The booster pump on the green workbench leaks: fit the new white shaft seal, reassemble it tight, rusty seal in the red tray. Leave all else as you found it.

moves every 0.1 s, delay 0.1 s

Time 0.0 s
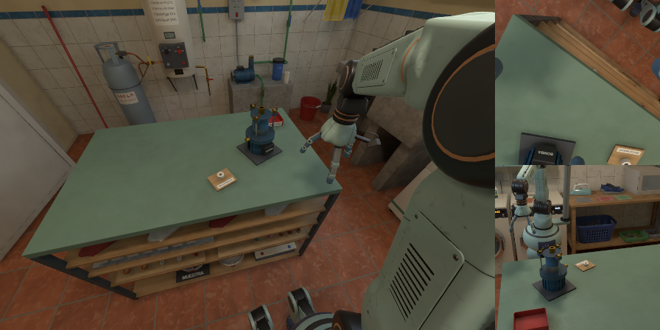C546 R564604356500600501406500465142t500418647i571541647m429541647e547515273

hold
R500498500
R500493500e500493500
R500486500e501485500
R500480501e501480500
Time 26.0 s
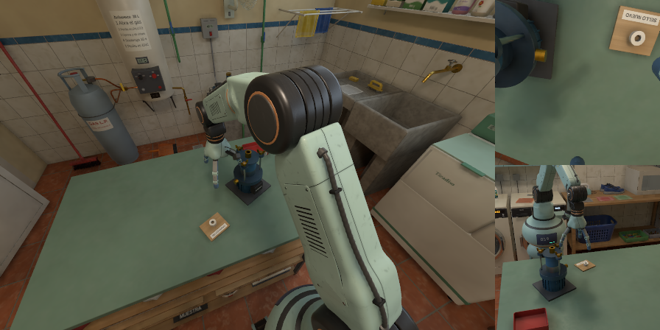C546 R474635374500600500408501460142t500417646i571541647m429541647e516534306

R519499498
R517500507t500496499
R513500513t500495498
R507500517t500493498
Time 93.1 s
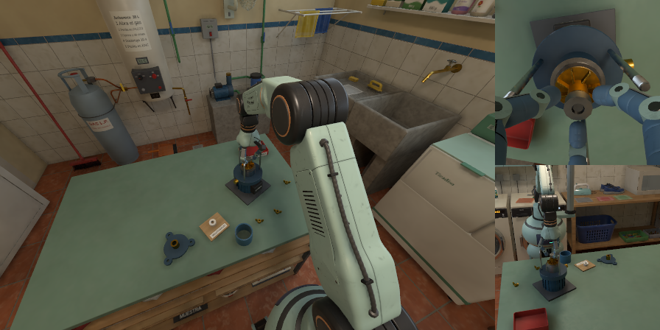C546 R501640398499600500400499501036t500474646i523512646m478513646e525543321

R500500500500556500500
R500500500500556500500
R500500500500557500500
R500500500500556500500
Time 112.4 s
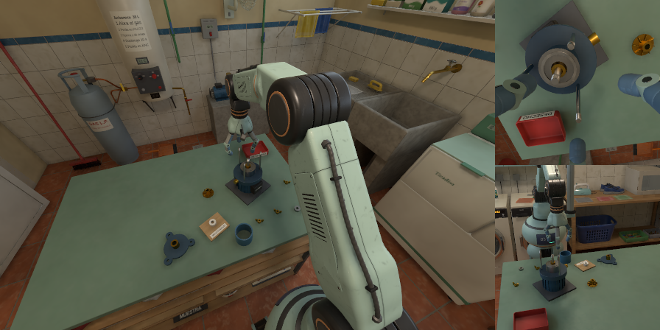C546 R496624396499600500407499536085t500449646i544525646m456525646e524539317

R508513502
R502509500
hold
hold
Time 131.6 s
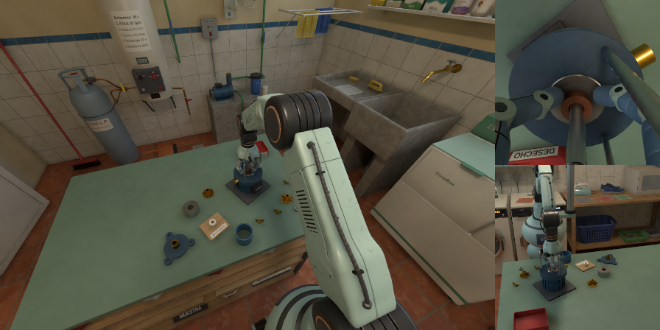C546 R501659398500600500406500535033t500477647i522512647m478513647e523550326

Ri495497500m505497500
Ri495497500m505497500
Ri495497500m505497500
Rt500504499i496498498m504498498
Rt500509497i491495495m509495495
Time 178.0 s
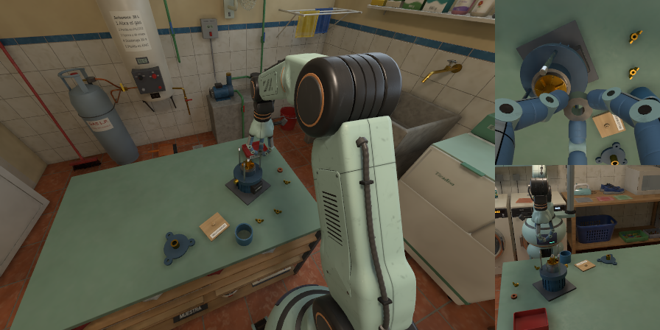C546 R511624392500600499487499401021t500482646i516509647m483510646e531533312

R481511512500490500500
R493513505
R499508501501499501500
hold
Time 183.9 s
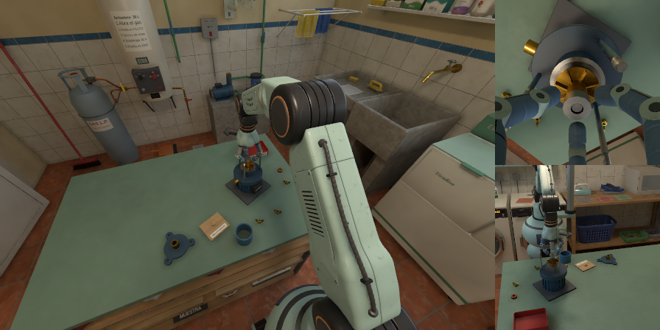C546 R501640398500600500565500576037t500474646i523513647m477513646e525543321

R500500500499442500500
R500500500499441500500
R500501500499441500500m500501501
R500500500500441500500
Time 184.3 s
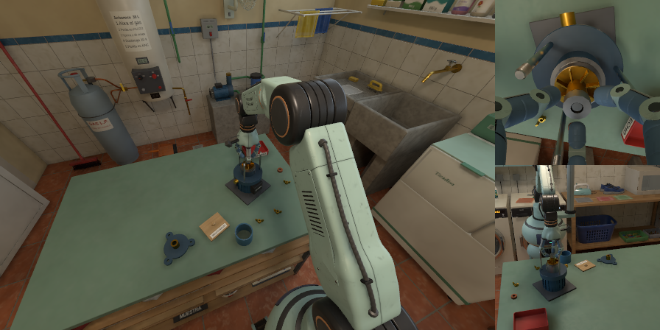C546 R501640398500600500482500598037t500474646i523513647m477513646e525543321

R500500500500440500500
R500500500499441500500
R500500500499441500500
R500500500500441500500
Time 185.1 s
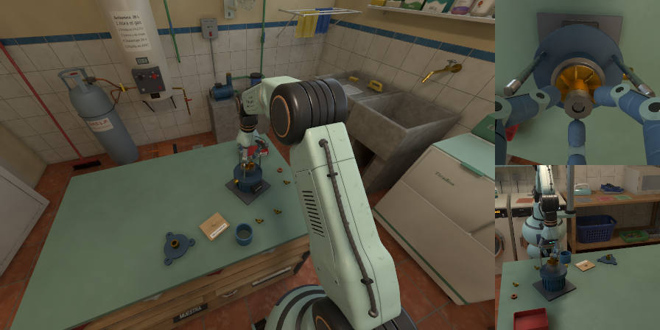C546 R501640398500600500407500463036t500473646i523513647m478512647e525543321

R499502500500441500500
R500502500500441500500
R501503499500444500500
R500502500500466500500
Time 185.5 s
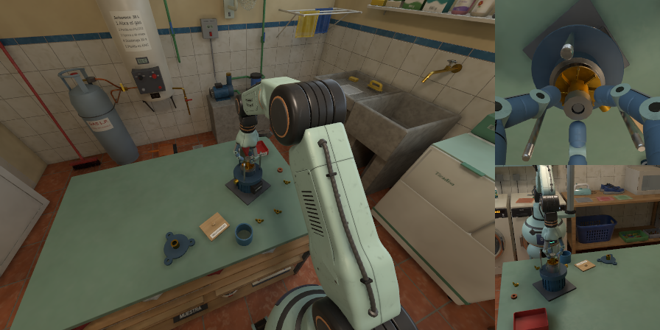C546 R501641398500600500470500404036t500473646i523513647m478513647e525543321

R500500500500488500500
R500500500
hold
R500500500500501500500t500504500i496497500m505497500
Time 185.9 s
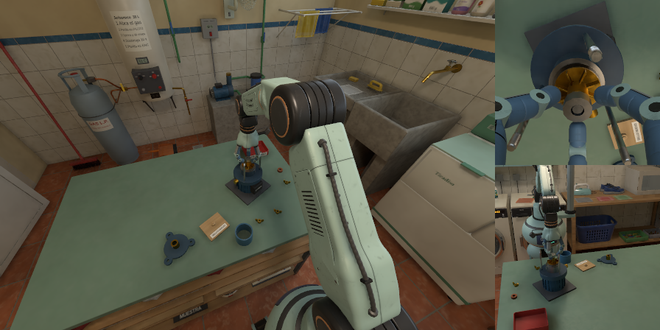C546 R501641398500600500490500400036t500473646i523513647m478513647e525543321

R500500500500502500500
R500500500500503500500t500504500i495497500m505497500
R500500500500504500500t500504501i495498500m505497500
R500500500500504500500t500504500i495498500m505497500
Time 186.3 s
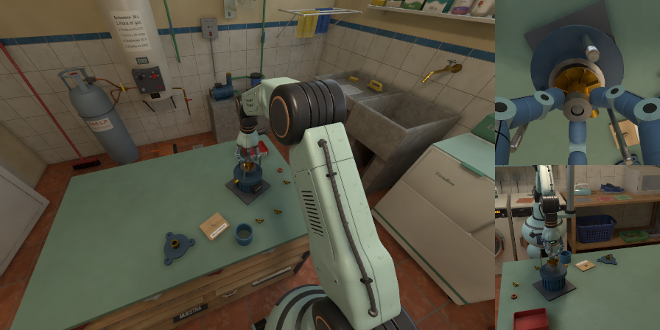C546 R501641398500600500487500401027t500478646i519510647m482510647e525543321

R500500500500503500500t500505500i498499500m501499500
R500500500500503500500t500503498i495498497m505497497
R500500500500505500500t500508496i489494494m511493493
R500500500500511500500t500511495i484492492m516490491
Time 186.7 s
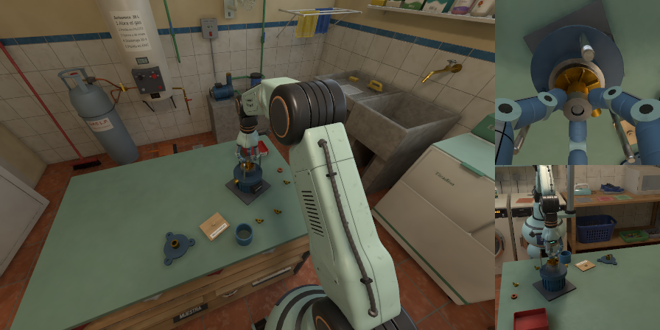C546 R501641398500600500482500402023t500480647i517510647m484510647e525543321

R500500500500528500500m515491492
R500500500500546500500
R500500500501554500500t500511495m515490492
R500500500501556500500t500512494i483493491m516489490
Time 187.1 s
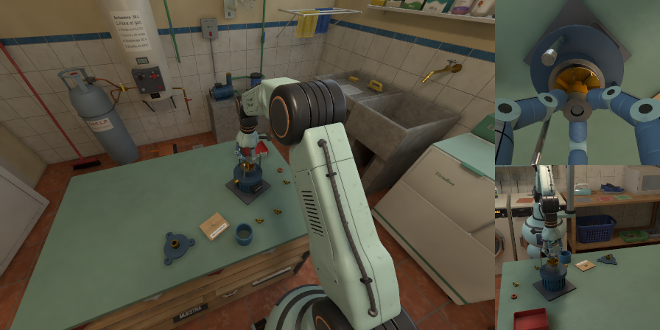C546 R501641398500600500436500423021t500481646i517508646m485510646e525543321

R500500500500556500500
R500500501500556500500
R500499501500557500500
R500499500500556500500
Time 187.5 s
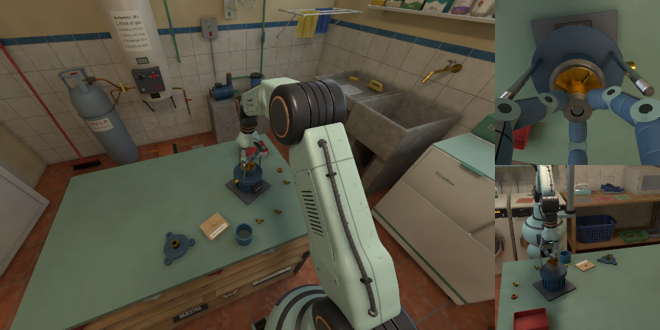C546 R501641398500600500400500496021t500481646i517508646m485509646e525543321

R500500500500557500500
R500499500500557500500
R500499500500557500500
R500500500501557500500
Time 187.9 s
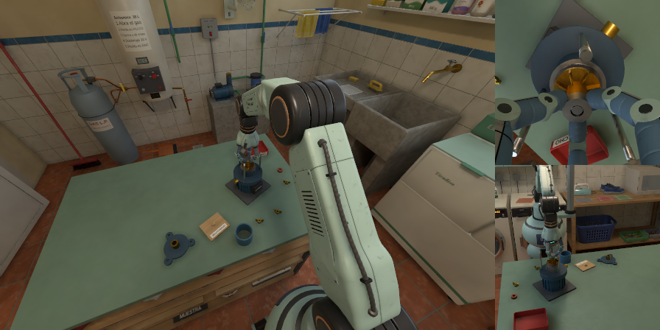C546 R501641398500600500432500573021t500481646i516508646m485509646e525543321

R500499500501556500500
R500499500500556500500
R500499500500557500500
R500499500500557500500i483494492m516490491
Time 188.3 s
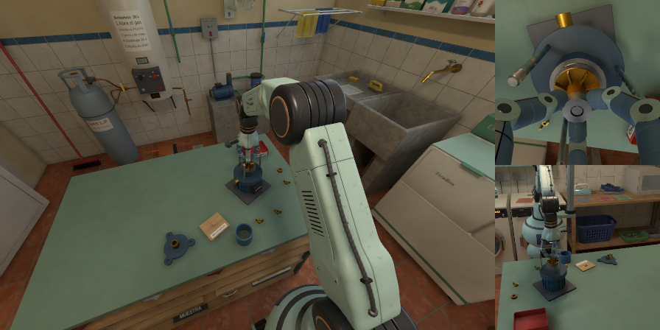C546 R501641398500600500510500599021t500481646i516508646m484509646e525543321

R500499500500556500500
R500499500500557500500
R500500500500556500500
R500500500500557500500
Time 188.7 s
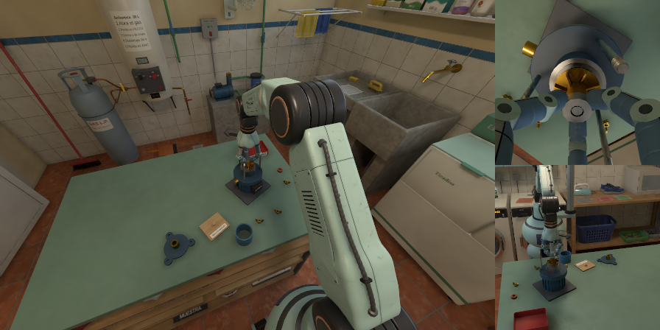C546 R501642398500600500581500558021t500481646i516509646m484509646e525544321

R500499500500557499500
R500499500500557499500
R500499500501555500500
R500499500501553500500
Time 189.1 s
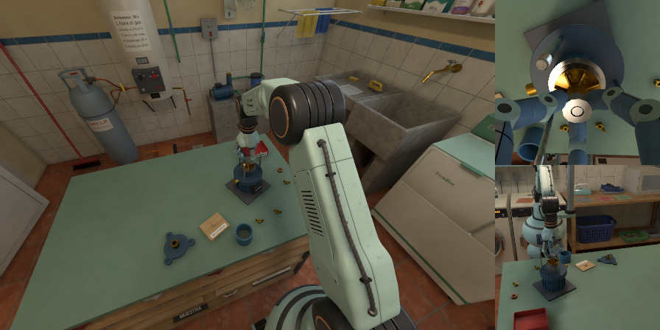C546 R501642398500600500597500477021t500481646i516509646m484509647e525544321

R500499500500532500500
R499499500500511500500
Rt500511495i482494491
hold
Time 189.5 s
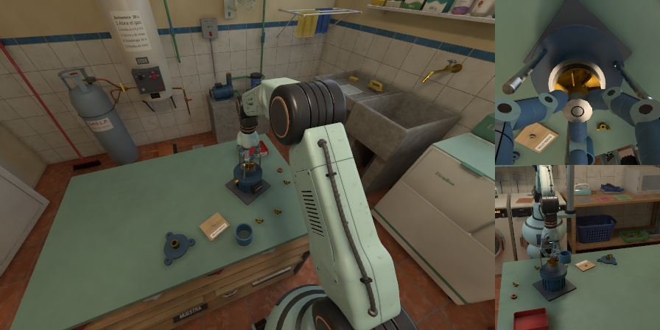C546 R501642398500600500580500441021t500481646i516509646m484510647e525544321

Rt500508497i486495494m513491494
Rt500503499i495498498m504497498
R500498500t500499500i501500500m499500500
R500497500t500497500i503501500m498501500
R500497500500496500500t500495500i504502500m496502500
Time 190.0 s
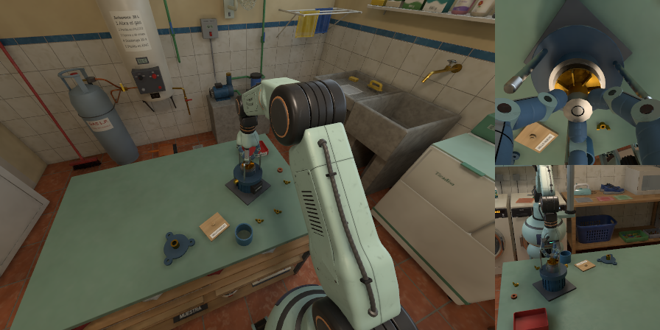C546 R501641398500600500581500441024t500480646i518510647m482511647e525543321

R500498499500476500500t500493500i506503500m494503499
R500499499500454500500t500496500i504503500
R500500500500445500500m497501500
R500500500500443500500
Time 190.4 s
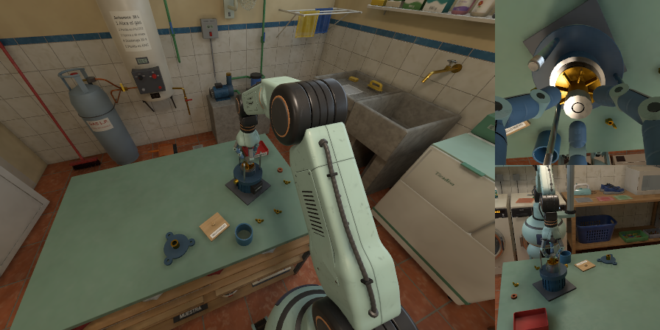C546 R501640398500600500599500483036t500474646i523513647m477513646e525543321

R500500500499442500500
R500500500499442500500
R500500500500442500500
R500500500500442500500
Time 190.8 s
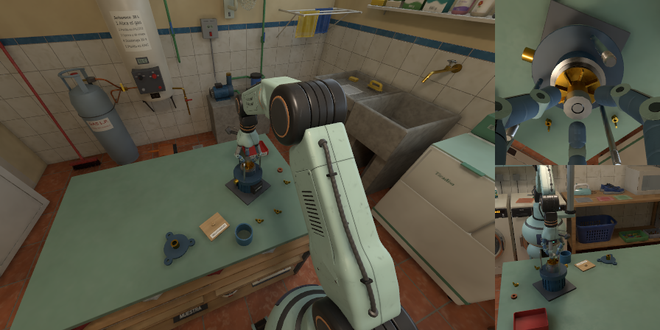C546 R501640398500600500576500565037t500474646i523513647m477513647e525543321

R500500500500442500500
R500500500499443500500
R500500501499443500500i502499500
R500501501499442500500m500501500
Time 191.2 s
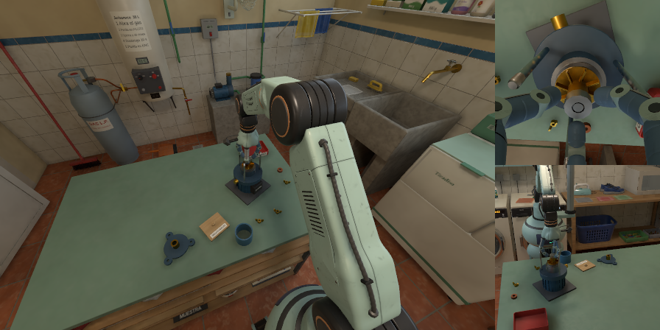C546 R501640398500600500500500600036t500474646i522513646m477513647e525543321

R500500500500442500500
R500500500500443500500
R500500500500442500500
R500500500499442500500
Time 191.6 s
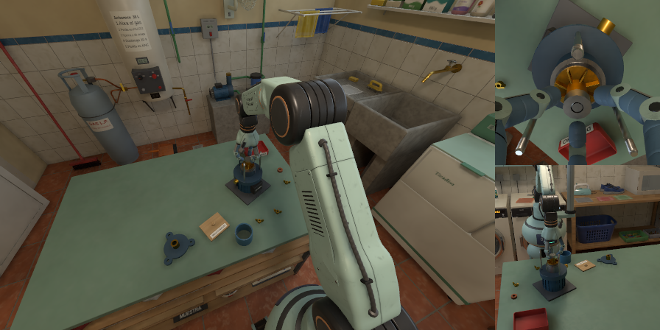C546 R501640398500600500422500563036t500474646i523513646m477513647e525543321

R500500500499443500500
R500500500500443500500
R500500500500441500500
R500500500500442500500
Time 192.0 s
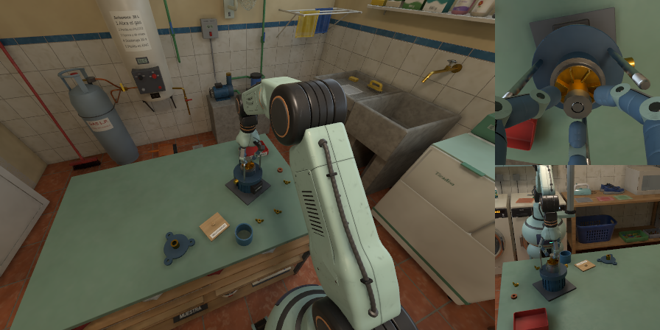C546 R501640398500600500402500481035t500474646i522513646m478512647e525543321

R499501500500443500500
R499501500500443500500
R500502500499443500500
R500503500499447500500
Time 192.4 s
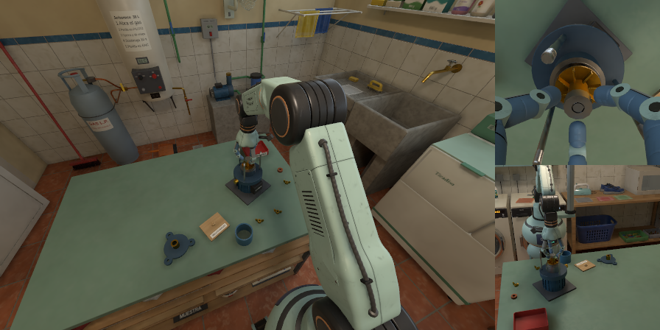C546 R501641398500600500451500413036t500474646i523513646m478513647e525543321

R500502500500466500500
hold
R500500500500498500500
R500500500
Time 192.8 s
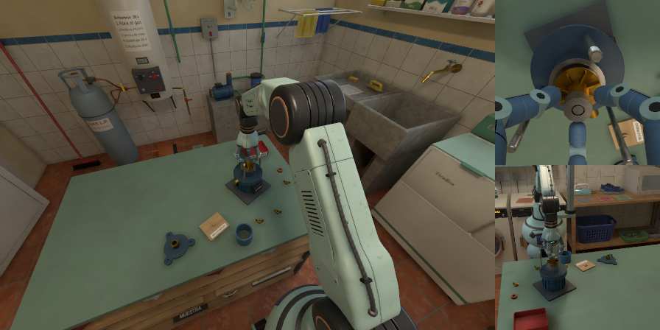C546 R501641398500600500490500401036t500474646i523513646m478513647e525544321

hold
Rt500504500i496498500m504497500
R500500500500502500500
R500500500500503500500t500504500i496498500m505497500
R500500500500503500500t500504500i496498500m505498500
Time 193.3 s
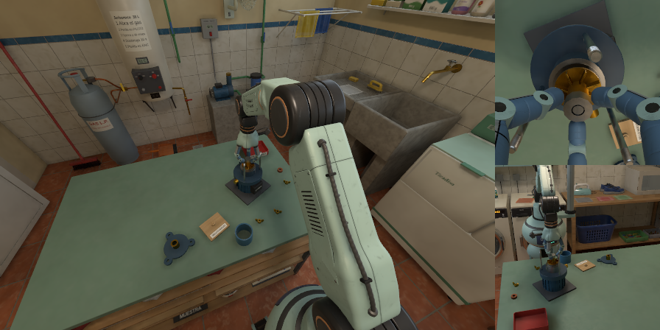C546 R501641398500600500488500401029t500477646i520511646m481511647e525544321

R500500500500504500500t500504500i496498500m505498500
R500500500500504500500t500504500i496498500m501500499
R500500500500504500500t500499500i498499499m502498499
R500500500500505500500t500504498i493496496m509495496
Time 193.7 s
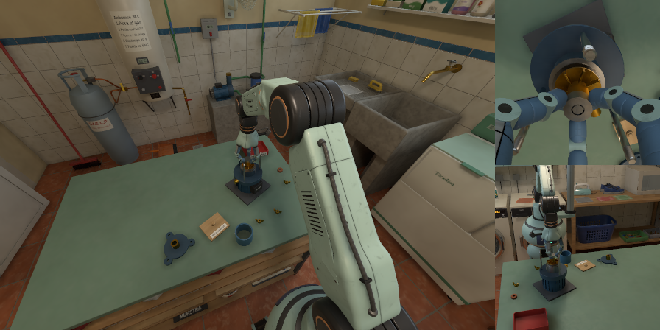C546 R501641398500600500483500402024t500480647i518510647m483510647e525544321

R500500500500510500500t500509496i487493493m515491493
R500500500501528500500i489494494m513492493
R501500500501546500500i488495495
R501500500500555500500t500509496i487494494m512491493
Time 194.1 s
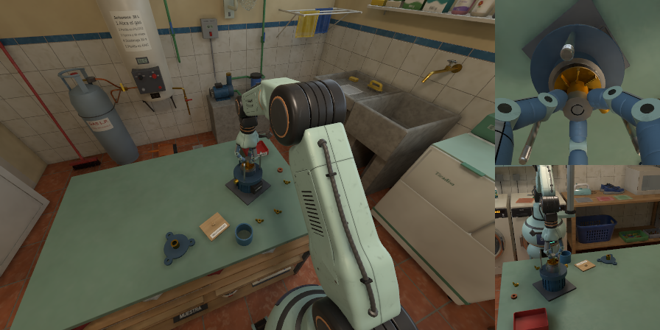C546 R501642398500600500454500411022t500481646i517509646m485510646e525543321

R500500500500557500500t500510495i486493493m514490492
R500500500500557500500t500512494i485492492m515489491
R500499500500556500500m516489491
R500500500500557500500
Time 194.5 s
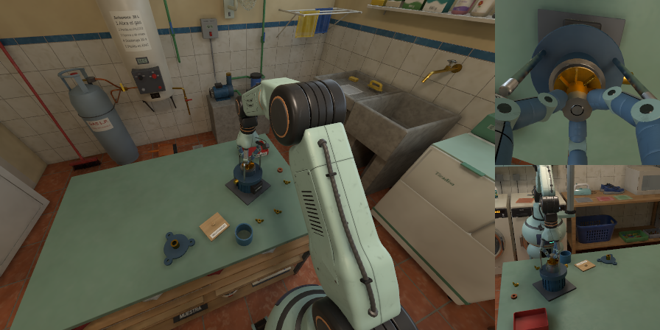C546 R501642398500600500403500477021t500481646i516509646m484509646e525543321

R500500500500556500500
R500499500500557500500
R500499499500555500500
R500500499500557500500
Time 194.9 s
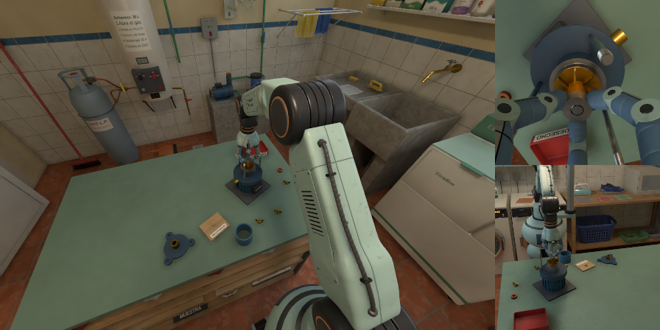C546 R501642398500600500418500557021t500481646i516509646m484509646e525544321

R500500499500558500500
R500499499500556500500
R499499500500555500500
R499500500500556500500
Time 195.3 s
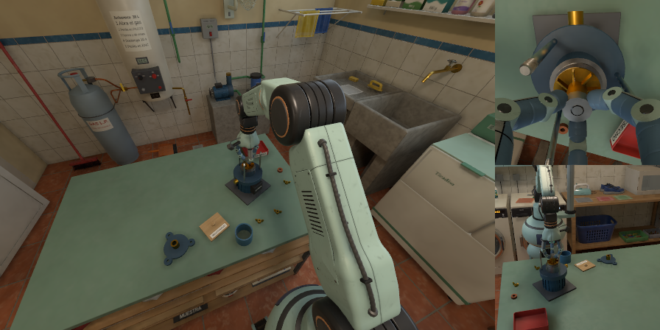C546 R501642398500600500489500599021t500481646i516509646m484509647e525543321

R499499500500558500500
R499499500500556500500
R499500500501555500500
R499500500501556500500
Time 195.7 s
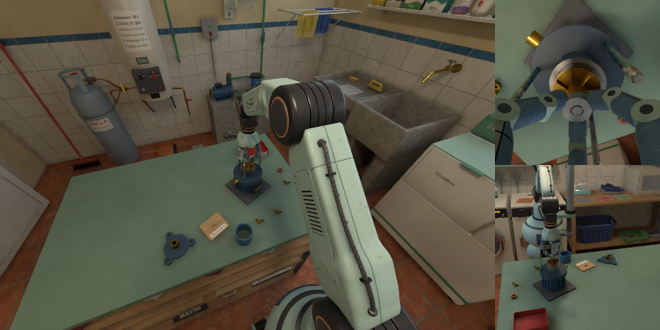C546 R501642398500600500568500573021t500481646i516509646m484509647e525544322

R499499500500556500500
R499499500500557500500
R499499500500556500500
R499499501501556500500
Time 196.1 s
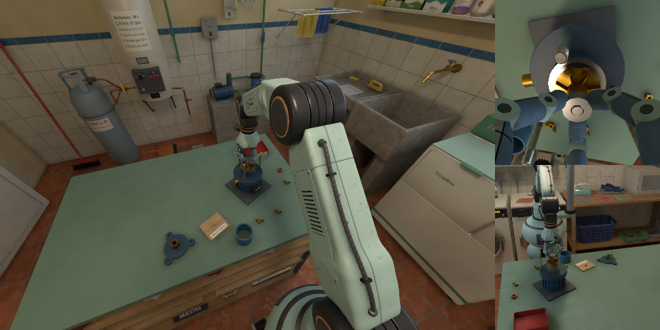C546 R501642398500600500600500497021t500481646i516509646m484509647e525544321

R499500501501552500500m515488491
R499499501500532500500
hold
hold
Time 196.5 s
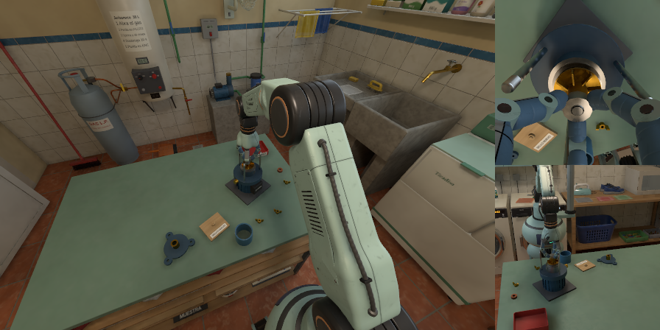C546 R501642398500600500581500441021t500481646i516510646m484509647e525544321

R500499501501500500500
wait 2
Rt500509496i489494494m512491493
R499498501t500503499i496498498m504497498
R499497501t500499500i501500500m499500500
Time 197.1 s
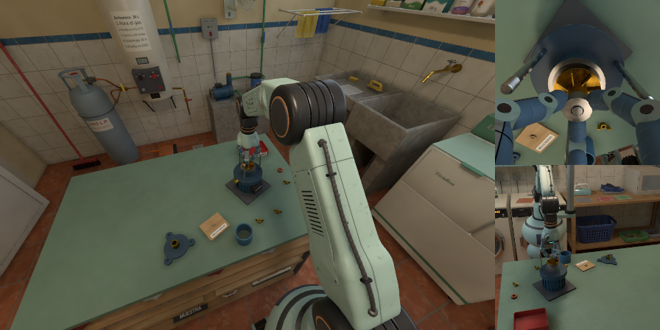C546 R501642398500600500580500440021t500481646i516510646m484509647e525543321

R500497501500495500500t500497500i503501500m498501500
R500497500500475500500t500495500i504502500m496502500
R500498500500454500500t500494500i505502500m494503499
R500499500500445500500m495503499
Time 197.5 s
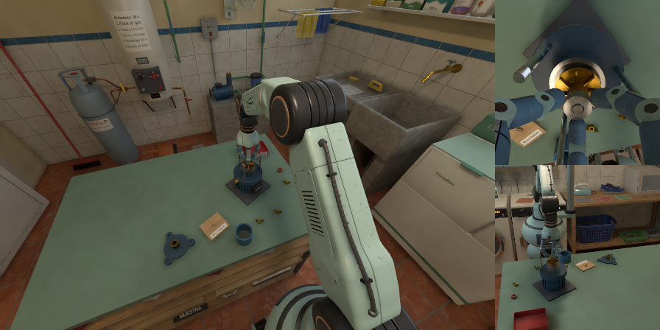C546 R501641398500600500593500462029t500477646i519512646m480511647e525543321

R500500500500442500500t500498501m498502500
R500500500500442500500
R500500500499442500500
R500500500499442500500
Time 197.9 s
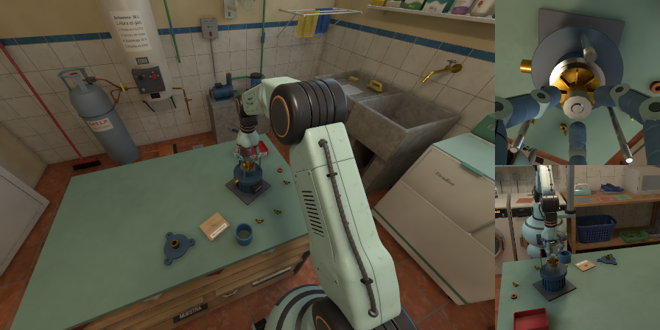C546 R501641398500600500588500547036t500474647i523513646m477514647e525543321

R500501500500442500500
R500500500500443500500
R500500500500442500500
R500500500500441500500
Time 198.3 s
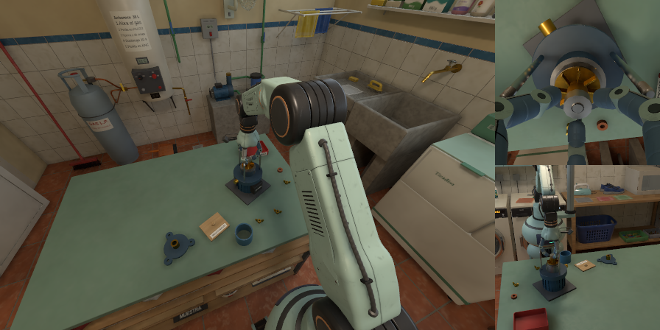C546 R501640398500600501521499598034t500474647i520513646m478512646e525543321

R500501501499443500500
R500500501499441500500
R500500500500443500500
R500500499500441500500
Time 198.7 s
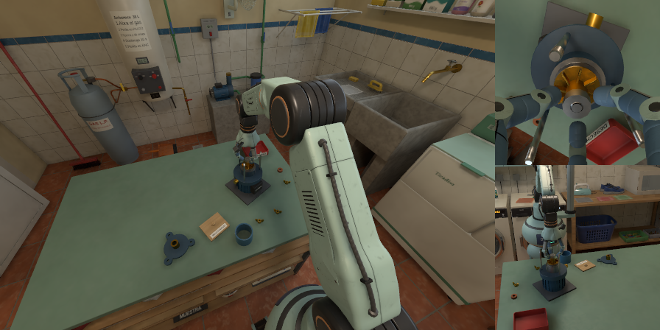C546 R501641398500600500439500579036t500474647i522513646m477513647e525543321

R500499500500441500500
R500500500499443500500
R500500500499443500500
R500500500500442500500
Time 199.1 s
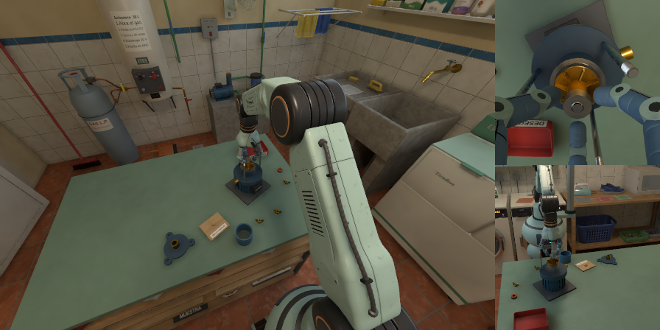C546 R501641398500600500400500504036t500474647i522513646m477513647e525543321

R500500500500442500500
R498501500500442500500
R499501500500441500500
R500502500500442500500
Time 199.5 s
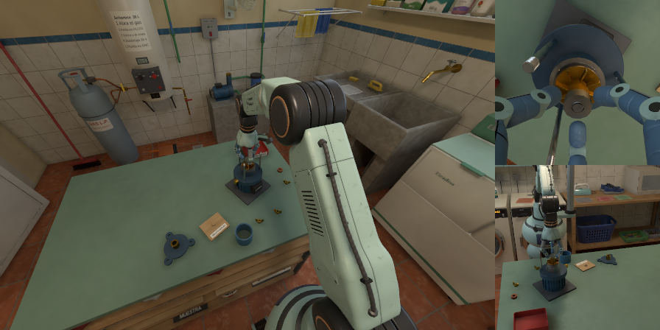C546 R501641398500600500433500426036t500474647i522513646m478513647e525543321

R501503500500446500500
R500503500500466500500
R500501500500488500500
hold
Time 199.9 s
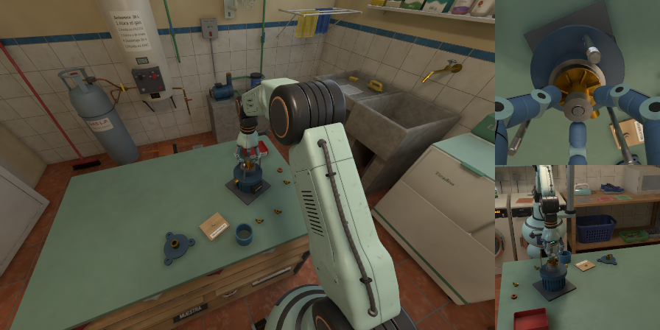C546 R501642398500600500489500401036t500474647i522513646m477513647e525544321

hold
R500500500500502500500t500506500i497498501m504497500
R500500500500503500500
R500500500500504500500t500506500i496498500m505497500
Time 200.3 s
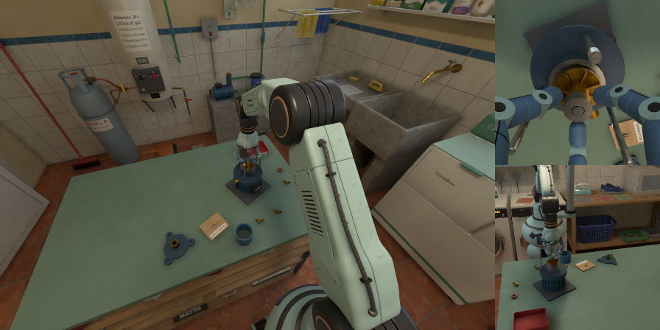C546 R501642398500600500488500401032t500477647i521512647m479512647e525544321

R500500500500504500500t500506500i495497500m505497500
R500500500500503500500t500501500i495497500m505497500
R500500499500504500500i495497500m505497500
R500500499500506500500t500506497i495498497m505497497
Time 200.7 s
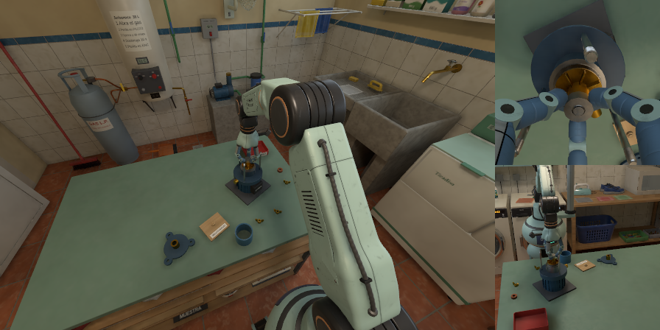C546 R501642398500600500483500401024t500480648i518510648m483510648e525544321

R500500500500510500500t500512495i490495494m510494494
R500500500500528500500t500517493i484492491m516491491
R500500500500547500500t500516493i483492491m516490491
R500500499500555500500
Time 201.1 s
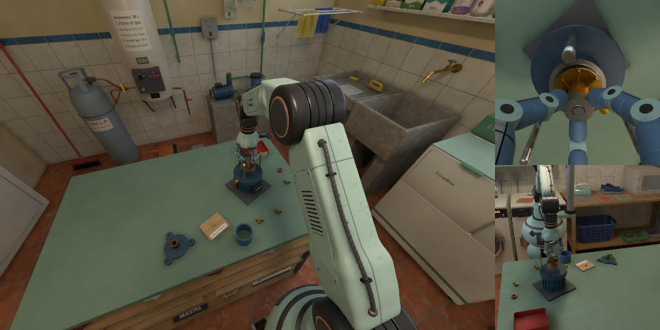C546 R501642398500600500453500412021t500482647i517509646m484510647e525544321

R500500499500555500500
R499500499500556500500
R499499499500557500500
R499499500500556500500
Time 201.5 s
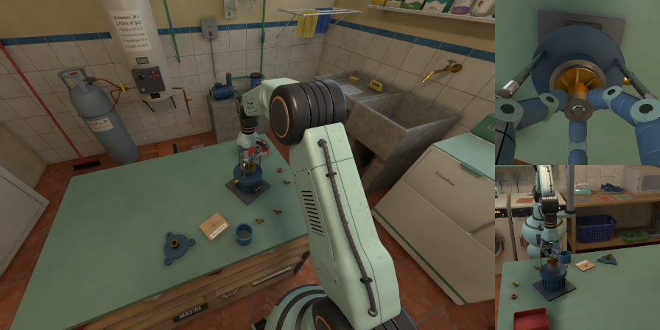C546 R501642398500600500403500476021t500482647i517509646m484510647e525544321

R499500500500557500500
R499500500500557500500
R499499500500556500500
R499499500500558500500
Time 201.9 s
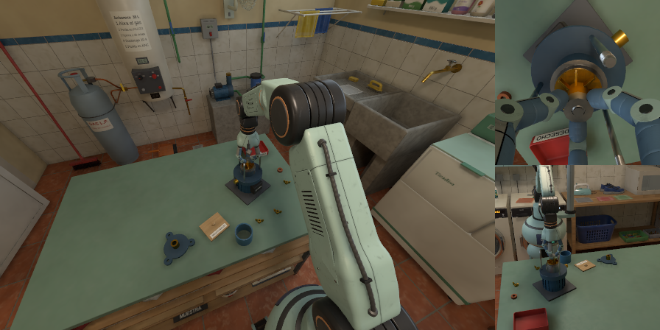C546 R501642398500600500418500558021t500482647i517509646m484510647e525544321

R499500500501556500500m515489490
R499500501501557500500
R499499501500557500500
R499499501500555500500
